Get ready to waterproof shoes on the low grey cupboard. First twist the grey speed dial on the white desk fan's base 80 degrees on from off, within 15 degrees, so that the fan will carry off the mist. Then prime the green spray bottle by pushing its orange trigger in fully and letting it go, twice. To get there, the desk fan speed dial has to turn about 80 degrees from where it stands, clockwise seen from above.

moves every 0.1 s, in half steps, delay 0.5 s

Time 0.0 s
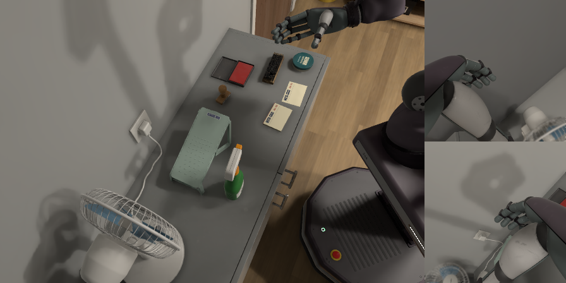C563 R547657405426505433438534571114t515476637i521609641m504609641r487610636l472611618e662596377 L538665240411513543545510589114t515524637i521391641m504391640r487390636l472389618e676631208

hold
Rm500498500
Ri498500500m500476498r500488501l500497502
Ri496500500m501444479r501451491l498472508
Ri495500500m502436453r502430464l501433494
Ri496500500m502459448r503444438l505427459
Rm502485466r502475453l506460441
Rr502495480l504491459
Rm500499495r501500492l502502483
Rt500501500i500499500m500499498r500501494l501500494
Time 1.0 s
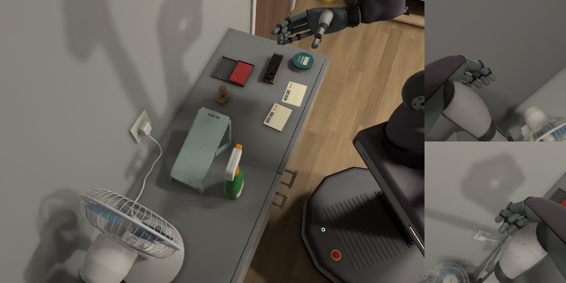C563 R547657405426505433438534571103t515476637i519609641m504577635r488588636l471601623e662596377 L538665240411513543545510589114t515524637i521391641m504391640r487390636l472389618e676631208

R488502493504496499500t500511502i500488500
R468508481508490500500t500514502i500488500
R440514466516482500500t500515502i500488500
R413520450523474500500i500488500 L500498502
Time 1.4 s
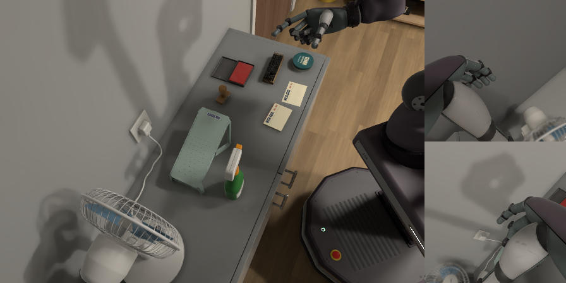C563 R547657405426505433438534571082t515475637i515609641m507536582r491531576l477531569e662596377 L538665240411513543545510589114t515524637i521391641m504391640r487390636l472389618e676631208

R392526439529470501500i500488500
R379528430533466500500i500488500
R374532425535464499500t500504498i500488500
R371532421535462499500t500509499i500495500
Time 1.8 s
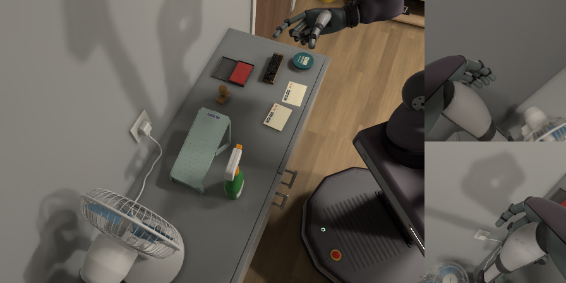C563 R546658404427506432437534570068t515484639i515599641m507535580r491532570l478531563e661595378 L538666240411513543545510589114t515524637i521391641m504391640r487390636l472389618e676631208

R372534419535462499500t500510500i500495500
R374536417533464500500t500511500i500497500
R377542414533466502500t500502500i500494499m500500499r500500499l500501499
R382546410533466502500t500510500i501485497m500500496r500500497l500501497
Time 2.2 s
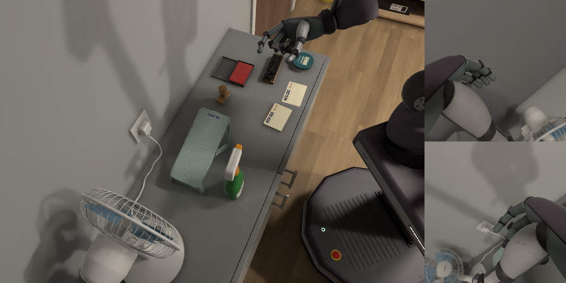C563 R531662395438516423427524564051t515494640i515584641m507535580r491532570l478531563e649594390 L538665240411513543545510589114t515524637i521391641m504391640r487390636l472389618e676630208

R388554409531468500500t499500500i500501500m500501500r500499500l500501500
R392558408531468500500t500501500m500500501r500500501l500500501
R398564406529470501500t500499500m500500502
R404568405527472501500
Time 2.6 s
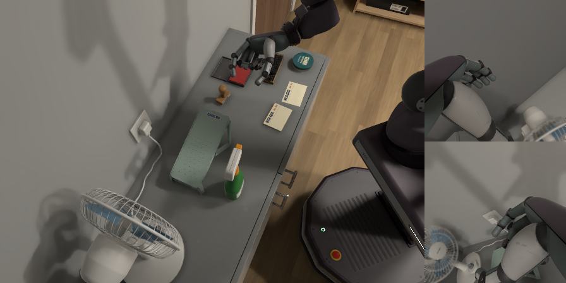C563 R512668382455532417415514551035t515505640i515576641m507535580r491532570l478531563e629594400 L537666240411513543545510589114t515524637i521391641m504391640r487390636l472389618e676630208

R411574403527474501500
R417580401525476500500
R421584400523478500500
R423586402523478500500
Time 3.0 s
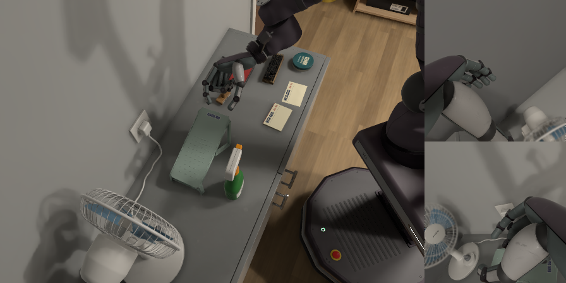C563 R495677368471546416407506536030t515509640i515573640m507535579r491532570l478532562e608599404 L537666240411513543545510589114t515524637i521391641m504391640r487390636l472389618e676630208

R425588401523478500500
R427588401523478500500
R429590400521478501500
R429590400521480501500
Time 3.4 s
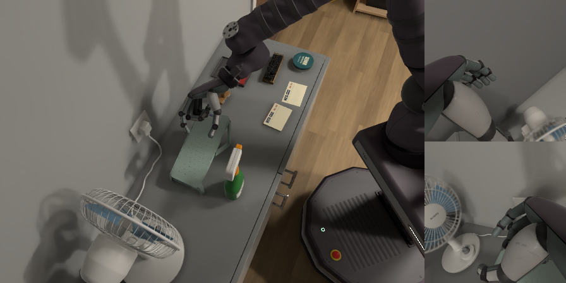C563 R481689353484558420402502521030t515510640i515575640m507535580r491532570l478532563e588607402 L537666240411513543545510589114t515524637i521391641m504391640r487390636l472389618e676630208

R430588402521480503500
R433584406521480503500
R441574416519482501500
R452562432515486500500
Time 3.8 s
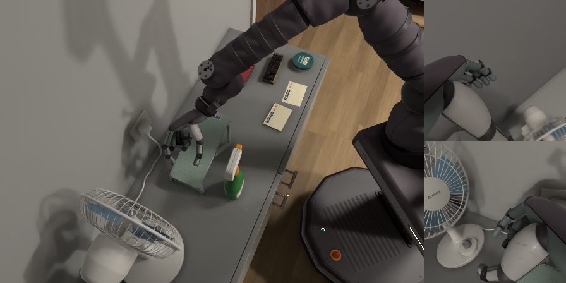C563 R469703338494567426400500509030t515510640i515575640m507535580r491532570l478532563e571617393 L537666240411513543545510589114t515524637i521391641m504391640r487390636l472389618e676630208

R468542455511490501500
R481522476
hold
hold
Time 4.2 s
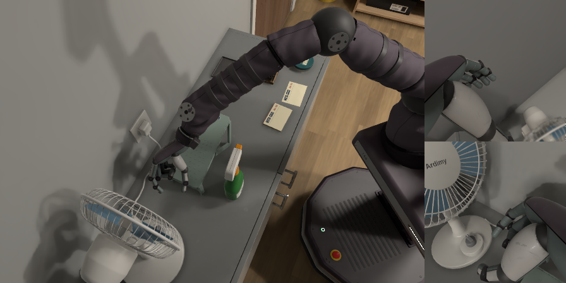C563 R458718323502575434400500497030t515510640i515575640m507535580r491532570l478532563e558630377 L537666240411513543545510589114t515524637i521391641m504391640r487390636l472389618e676630208

hold
hold
hold
hold
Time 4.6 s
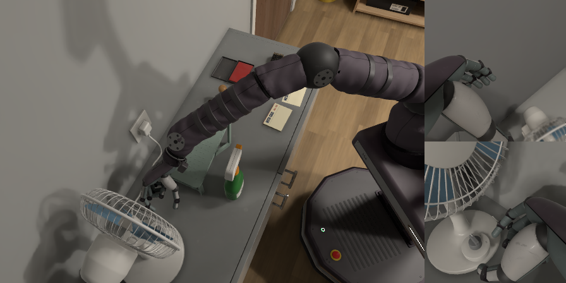C563 R452726314507579439401500490030t515510640i515575640m507535580r491532570l478532563e552640367 L537666240411513543545510589114t515524637i521391641m504391640r487390636l472389618e677630208

R503496503
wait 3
R500500500
R491508490496494499500
R480520478493488498500
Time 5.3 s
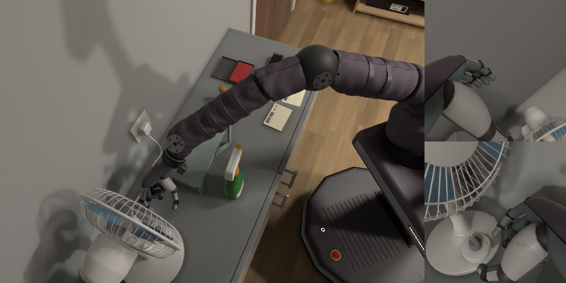C563 R451727313506580440401500489030t515510640i515575640m507535580r491532570l478532563e552640366 L537666240411513543545510589114t515524637i521391641m504391640r487390636l472389618e677630208

R468532463487480497500
R462540454485476498500
R465544453485478498500
R475546457487482497500
R487544464
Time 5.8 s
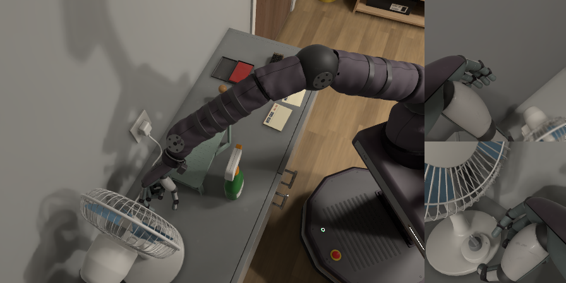C563 R451727313507580440401500489030t515510640i515575640m507535580r491532570l478532563e551641366 L537666240411513543545510589114t515524637i521391641m504391640r487390636l472389618e676630208

R497542472
R504530483
hold
hold
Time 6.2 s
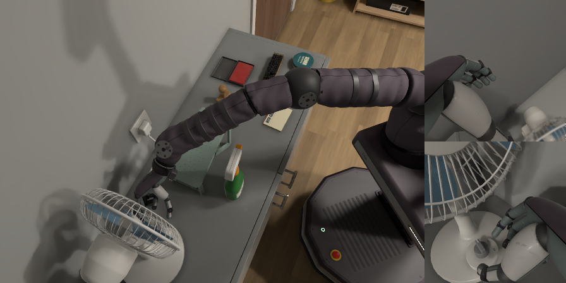C563 R446732306515575436403501477030t515510640i515575640m507535580r491532570l478532563e546658363 L537666240411513543545510589114t515524637i521391641m504391640r487390636l472389618e677630208

Rt500506499i500495500
hold
Rt500505500i500495500
Rt500501500i500495500
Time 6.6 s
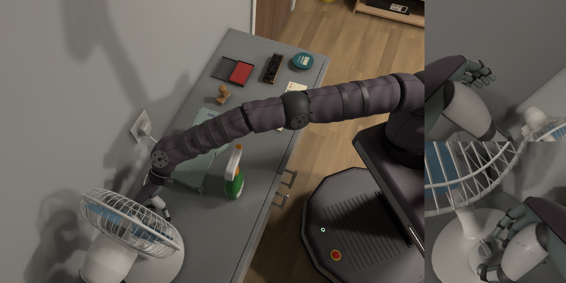C563 R444739301519573434404501473030t515510640i515575640m507535580r491532570l478532563e544672359 L537666240411513543545510589114t515524637i521391641m504391640r487390636l472389618e677630208

Rt500502500
Rt500503500i500495500
Rt500503500i500496500
Rt500504500i500495500
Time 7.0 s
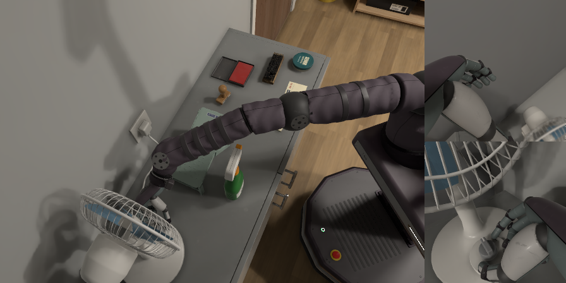C563 R445740301519573434404501473026t515513639i515572640m507535580r491532570l478532563e544673359 L537666240411513543545510589114t515524637i521391641m504391640r487390636l472389618e677630208

Rt500504500i500495500
Rt500499500i500495500
Rt500509499i501491497m500500499r500500499l500500499
Rt501520495i502481492m500500496r500500496l500500497
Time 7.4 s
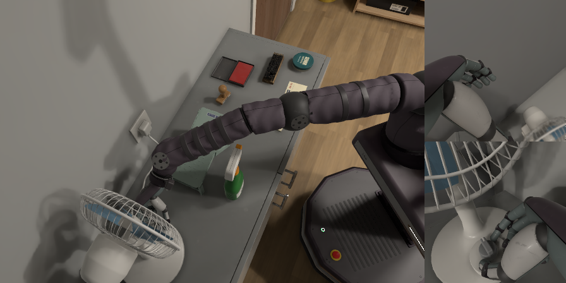C563 R445740301519573434404501473018t515517639i515565640m507535580r491532570l478532563e544673359 L537666240411513543545510589114t515524637i521391641m504391640r487390636l472389618e677630208

R502498501498500500500t502529492i503473487
R502498501496506501500t502521495i503481492m500500496r500500496l500500497
R503500503494516500500t502515497i504485495m500500496r500501496l500501497
R505500503491528498500t502519495i504483493m500500496l500501497
R509498502489536499500t500512498i500490496m500500496r500501497l500501497
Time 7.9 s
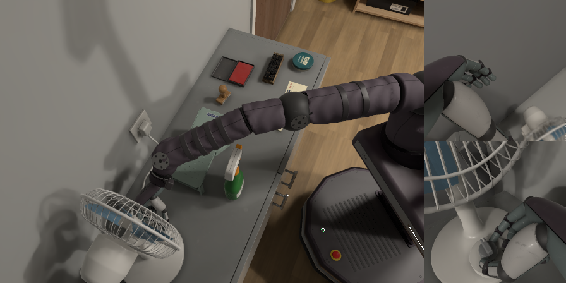C563 R445740301519573434404500473014t515519640i515561641m507535579r491532570l478532562e544673359 L537666240411513543545510589114t515524637i521391641m504391640r487390636l472389618e677630208

R509498502487544499500t501515497i501487495m500500496r500501497l500501497
R511500501487548499500t502518496i502484494m500500496r500501497l500501497
R511500501488550501500t502521495i502481492m500501497r500501497l500501497
R511500501490548501500t502524494i502479491m500501498r500501498
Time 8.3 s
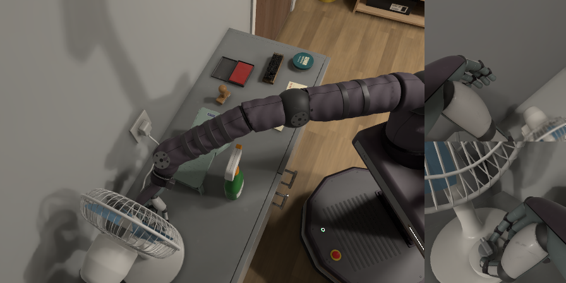C563 R445740301516571432403500477012t516521639i516560640m507535573r491533563l478533558e544671360 L537666240411513543545510589114t515524637i521391641m504391640r487390636l472389618e677630208

R508500500492540502500t503526492i503476489m500502498r500502498l499501499
R508498500494532501500t502521495i503481492m500501499r500501499
Rt500507499i500493498m500500501r500500501l500500501
Rt500498500i499501500m500499501r500499501
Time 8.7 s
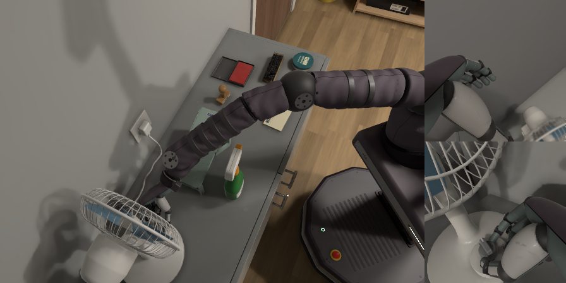C563 R445740301503567426400500496012t515520639i516560640m507535568r491534560l478534554e545660365 L537666240411513543545510589114t515524637i521391641m504391640r487390636l472389618e676631208

R502498500500504500500t499496500i499503500r500499501l501499500
R502498500t500495500i500505500
Rt500491500i500511500m500499506r500498505l500498504
Rt500491500i500509500m500499507r500498507l500498506
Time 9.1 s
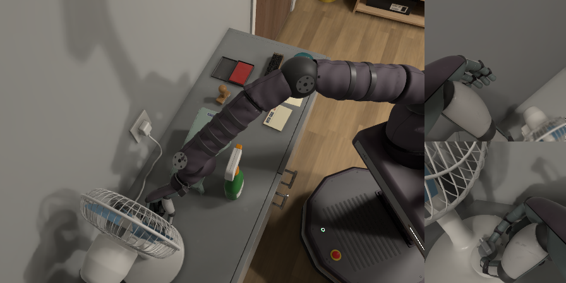C563 R445740301484563424402500521013t515521639i516560640m507537566r491536558l477535552e546655372 L537666240411513543545510589114t515524637i521391641m504391640r487390636l472389618e676631208

Rt500493500m500500508r500499507l500498506
Rt500498500m500500507r500499506l500499505
R500498500500494500500t500503500l500500504
R498498500502486500500t500504500m500500503
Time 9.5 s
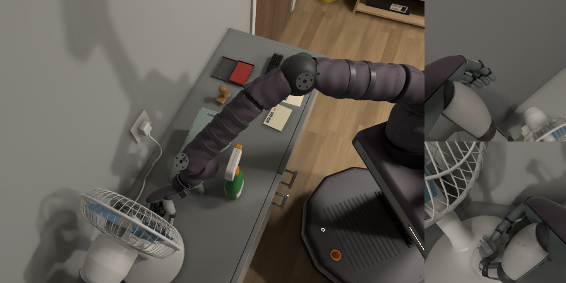C563 R445740301482563425403500523020t515516639i515565640m507536567r491535559l478534553e546655373 L537666240411513543545510589114t515524637i521391641m504391640r487390636l472389618e676630208

R496498501504474499500r500500501
R494496501506464500500
R494496501508456500500
R494496500510452499500
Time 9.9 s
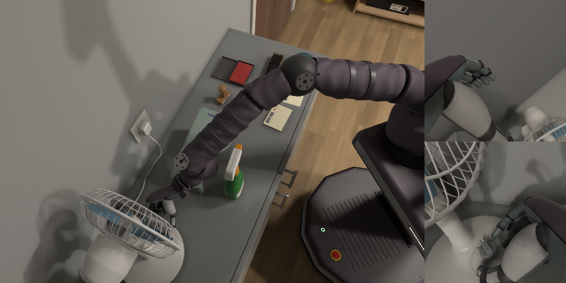C563 R445740301482563425403500523031t515508639i515572640m507535578r491532568l478531561e546655373 L537666240411513543545510589114t515524637i521391641m504391640r487390636l472389618e677630208

R494496500513452501500
R496496499515454500500
R498496499513462501500
R498496500511470501500
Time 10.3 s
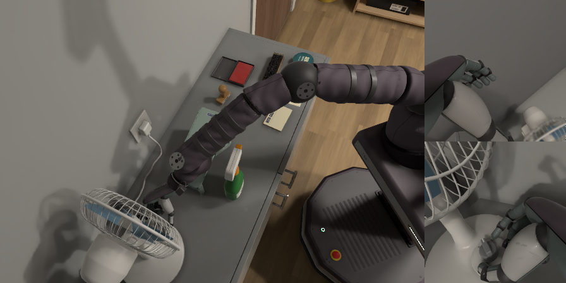C563 R445740301493565424400500510027t515511639i515572640m507535580r491532570l478532562e546656369 L537666240411513543545510589114t515524637i521391641m504391640r487390636l472389618e676630208

R500498500507480502500
hold
R502498501
Rt500503500i500496500
